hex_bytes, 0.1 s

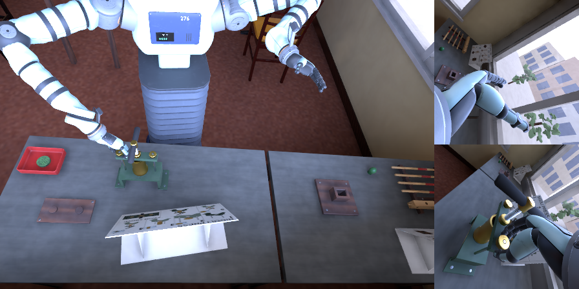R -261 862 496, -1 100 0, 94 1 -34, 31, tips 13 17 104, 20 61 105, 6 61 105. L 341 477 567, -11 -17 -98, -92 -35 17, 81, tips 13 10 103, 18 -89 104, 3 -89 105. Base. Camera 1094, 11 83 54, 99 -13 0

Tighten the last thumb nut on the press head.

8048057F77F480B65F9D48008008008008008008008008008018057FE800800800000800800800800800800800800800800800800
